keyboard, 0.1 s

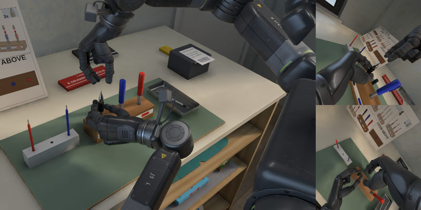R -90 398 617, 25 95 -18, -86 31 42, 23, tips 15 28 125, 24 65 125, 7 66 125, -10 40 66, -21 39 59. L -87 483 606, -48 21 85, 87 0 49, 15, tips 15 -31 125, 22 -61 126, 6 -62 126, -10 -43 56, -22 -41 51. Base. Camera 1376, 7 60 80, 99 -12 0

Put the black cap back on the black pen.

R> a3 f2 w8 i2 q7 j5 x1 L> z11 little 0 1 1
